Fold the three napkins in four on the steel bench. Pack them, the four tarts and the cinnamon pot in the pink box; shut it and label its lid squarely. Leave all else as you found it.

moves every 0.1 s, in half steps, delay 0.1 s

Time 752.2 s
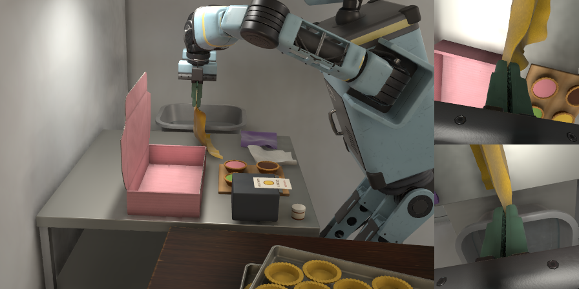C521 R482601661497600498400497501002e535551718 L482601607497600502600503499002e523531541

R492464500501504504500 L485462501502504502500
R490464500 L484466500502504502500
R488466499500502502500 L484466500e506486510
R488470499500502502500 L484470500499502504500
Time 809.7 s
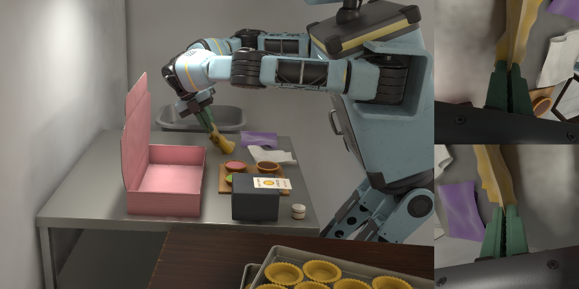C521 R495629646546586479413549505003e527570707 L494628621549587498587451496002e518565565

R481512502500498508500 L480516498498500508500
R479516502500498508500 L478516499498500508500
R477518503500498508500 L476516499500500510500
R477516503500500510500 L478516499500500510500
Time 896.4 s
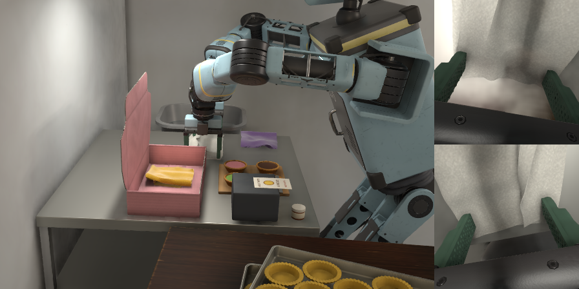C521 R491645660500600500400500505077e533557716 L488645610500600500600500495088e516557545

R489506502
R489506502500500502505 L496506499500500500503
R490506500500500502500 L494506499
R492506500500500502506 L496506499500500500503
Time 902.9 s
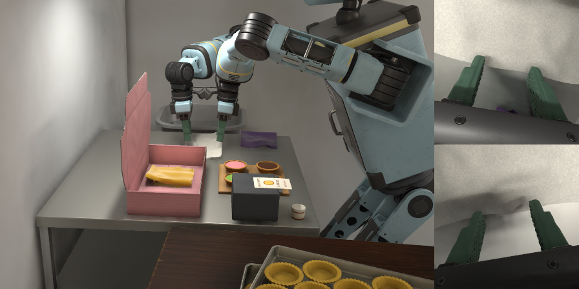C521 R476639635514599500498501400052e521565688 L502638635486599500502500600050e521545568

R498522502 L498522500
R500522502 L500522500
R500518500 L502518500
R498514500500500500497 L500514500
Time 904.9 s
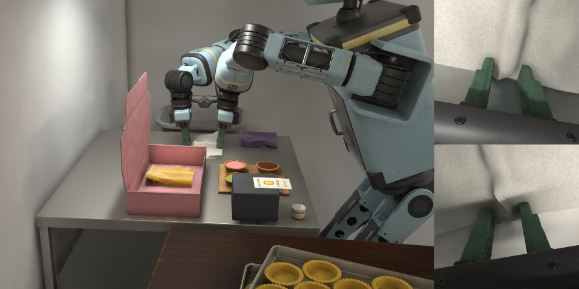C521 R475645635513599500498500400030e521568686 L502645635485599501502499600029e520551568

R502510502
R502510502500500500495 L498508500498500498496
hold
R500510502502500498495 L500506498500500500495
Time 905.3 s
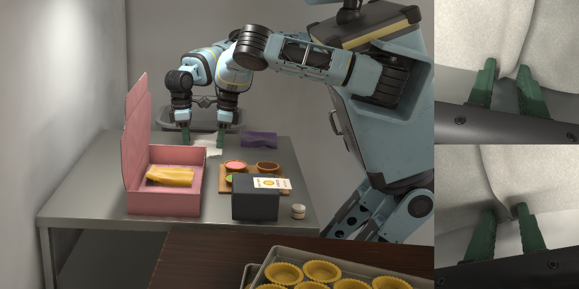C521 R475645635513599499498500400025e521568687 L502645635486599500502500600025e520551568

hold
hold
hold
R499508504500500500495 L498506500498500500495
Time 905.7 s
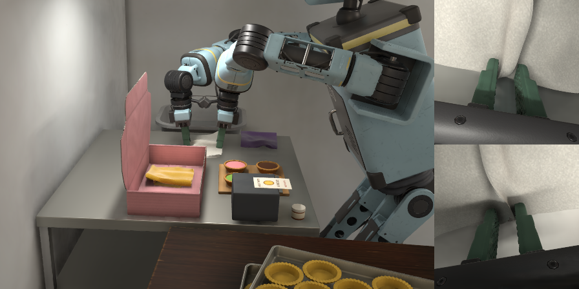C521 R475645635514599500498500400021e521569686 L502645635486599501502499600020e520551568

hold
hold
L500506498
R502508502500500498495 L500506498500500498495
hold
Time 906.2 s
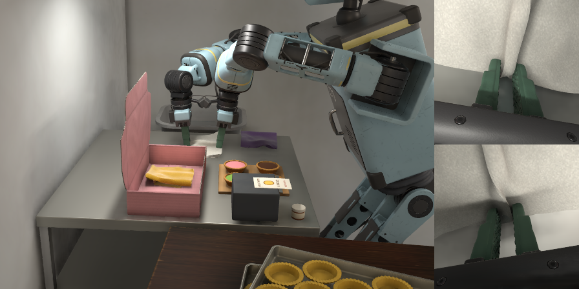C521 R475645635513599500498500400016e521569686 L502645635486599500502500600015e520551568

hold
R500508502502500500500
R500508502502500500497 L500506500500500500496
R500508502500500500497
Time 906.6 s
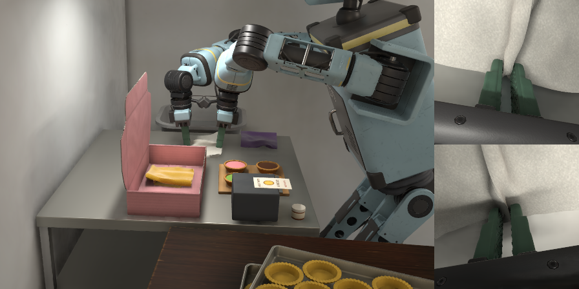C521 R475645635514599500498500400008e521569686 L502645635486599501502500600006e520551568

L500506500500500500503
hold
hold
L500506498498500500495
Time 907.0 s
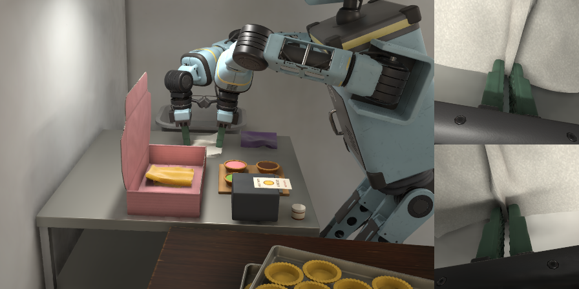C521 R475645635514599499498500400008e521569687 L502645635486599501502499600008e520551568

hold
hold
R500506502
hold
L502504500
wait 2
L500504498
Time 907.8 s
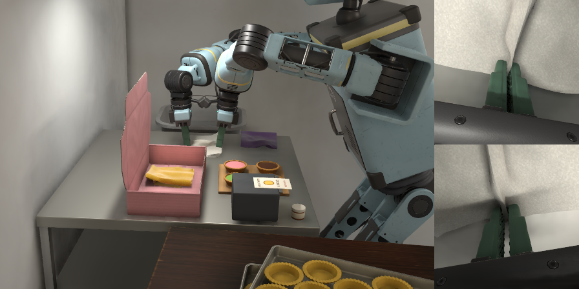C521 R475645635514599500498500400008e521569687 L502645635485599500502500600003e520551568

hold
hold
R500506502502500500495
hold
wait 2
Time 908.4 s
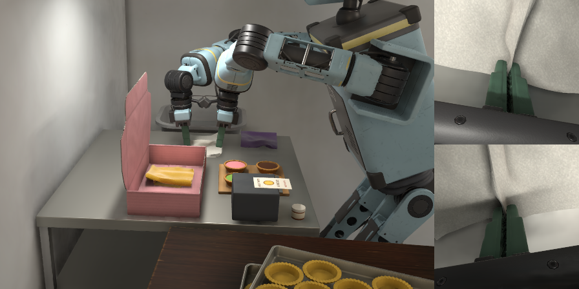C521 R475645635513599500498500400003e521568686 L502645635485599500502500600003e520551568

hold
R500504500 L500502500
R500498500 L502496500
R500490500 L502488500
R500480502 L500480498
R500476500 L500476498
R500478500 L502476500
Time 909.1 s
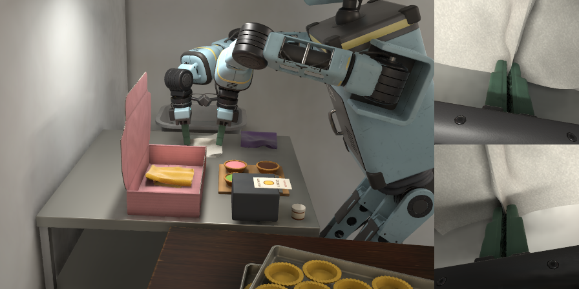C521 R475642635513599500498501400003e521567687 L502642634486599500502500600003e520549567

R500482500 L500482502
L500492500
R500498500 L500498500
hold
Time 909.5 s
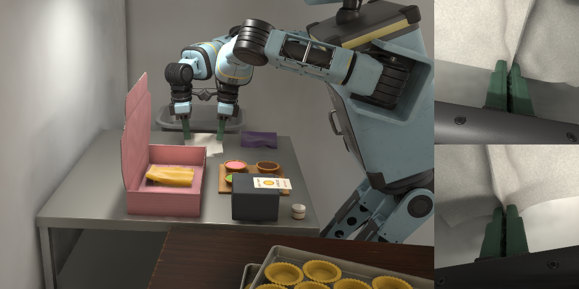C521 R475639635513599500498501400003e521565688 L502639635486599500502500600003e520548567

hold
R500492500 L500492500
R500484500500502500500e500484500 L500484500500502498500
R500476500 L500476500e503484497
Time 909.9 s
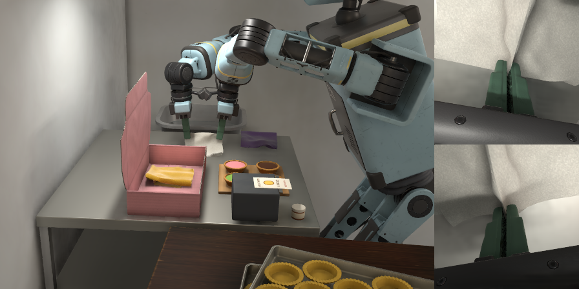C521 R475638635514599500498501400003e521565688 L502638635486599500502500600003e520547567

R500472500 L500474498e504480493
R500470502 L500470498500502498500e502484492
R500468500500502500500 L500468498501502496500e500488490
R500466500500504500500 L502468500499502496500e502486492
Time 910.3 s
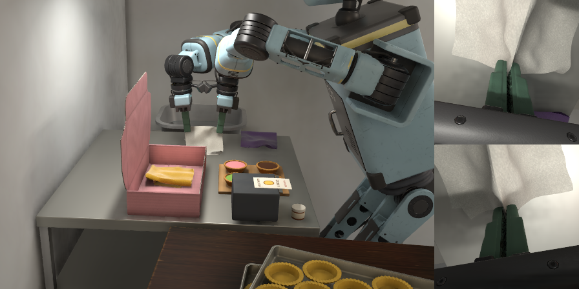C521 R475632635513599500497501400003e521561688 L502632634487599501504500600003e521544565

R500468502500504500500 L502470498499504496500e501488494
R501474504500506500500 L502474498500506498500e500490490
R503474505500508500500 L501474496500508498500
R505474505500512500500 L504474493500512500500
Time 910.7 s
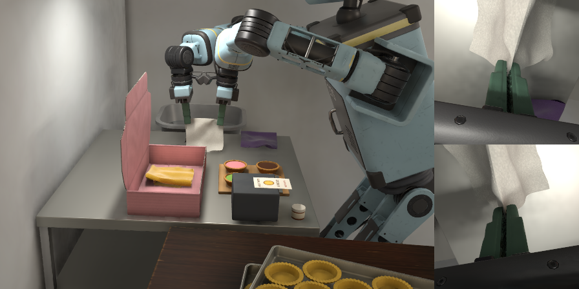C521 R476625636513599500493500400003e522557689 L502625634489599501507500600003e521541563

R507474506500516500500 L506472491500516500500
R510472508500520500500 L506472489500520500500
R510476510500522500500 L506478489500522498500
R510482508500524500500 L506482489500524500500e503486486
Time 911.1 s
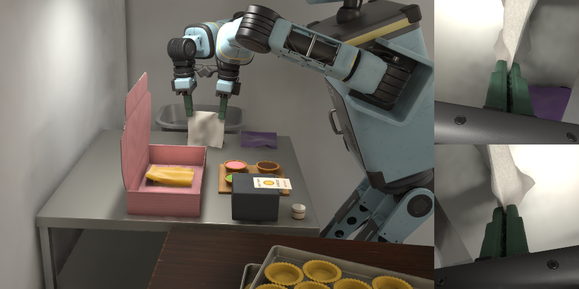C521 R477619637513599498480500402003e523554693 L503619632490599502520500598003e521538559

R510486508500524498500 L508486490500524500500
R514490509502524498500e507488516 L509490488500524498500
R516488510503524497500e508480512 L509490488503524497500
R520494511505528495500 L511496486505526495500
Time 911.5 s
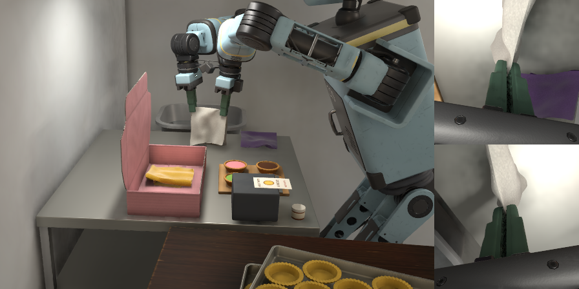C521 R480616639513599496463501407003e524552697 L505616630491599505537499593003e521536555

R524498511507530495500 L511496486505528495500
R526496512507530495500 L511496486506530493500
R528494512505532495500 L512496484506532493500
R530496511505532495500 L512496484508534493500
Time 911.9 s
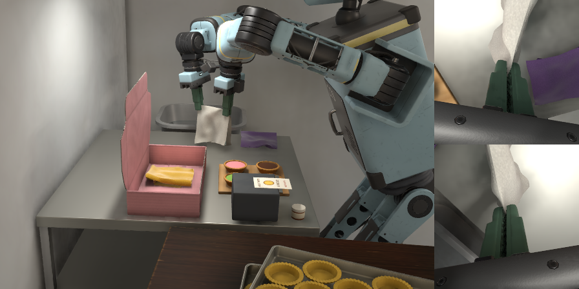C521 R486615642516599497443507418003e526549700 L507615626497599510556493582003e520538548

R531496509507532495500 L514496485507534495500
R531498509508534493500e511482515 L513498487507532495500
R533498509508534493500e510484512 L511498488506532493500e497510477
R531498509507532495500 L510500490506532493500
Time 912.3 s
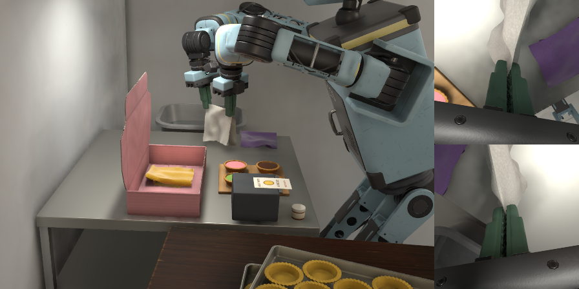C521 R493615643520598497425513435003e528547704 L510614623503599516575487565003e519542540

R529498508507530495500 L510500492505532495500
R531502507506530491500 L510500492504530491500
R532502505505530489500 L508500493505530487500
R534502505503532484500 L508502493503532484500
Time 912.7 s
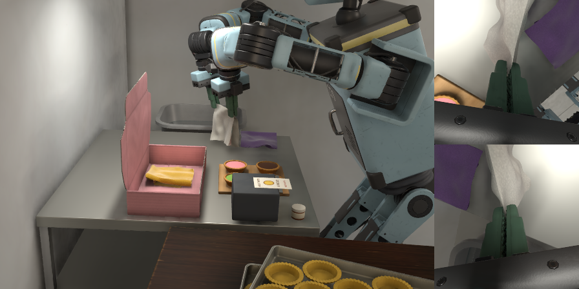C521 R500614645524597497413520455003e530545707 L512614622513597518587480546003e518545537

R536502504503532484500e507498514 L508502493503532484500
R538502504503532484500e509494514 L509502496503532484500
R536502502503532484500 L510504494503532484500
R534502501503532484500 L510502494503532486500
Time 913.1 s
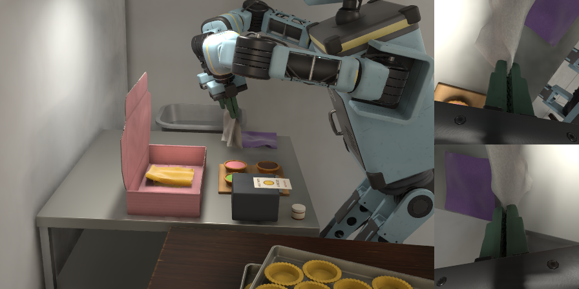C521 R507615645534594492408531477003e532545710 L513615620529594516592468523003e517552537

R533504501503530486500 L507504495503530486500
R530504503503526488500 L505502495503526488500e497512514
R526504502503522488500 L503502495502522490500
R518502500502516492500 L503502497502516492500
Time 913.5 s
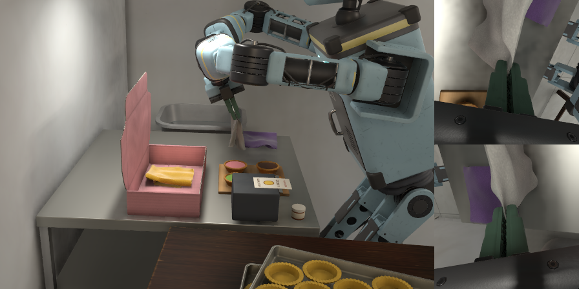C521 R514615646540590486409541498003e534546714 L515615619540591511591459503003e516556539

R512500501503510495500 L502502498501512494500
hold
R502500500500502498500 L500500498
hold
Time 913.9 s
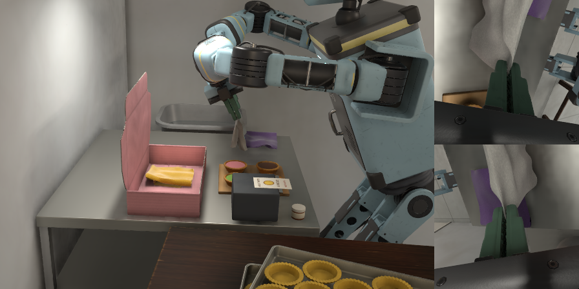C521 R516615645543589485410544504003e535546716 L515615619544589509590456496003e516558541

hold
hold
hold
hold
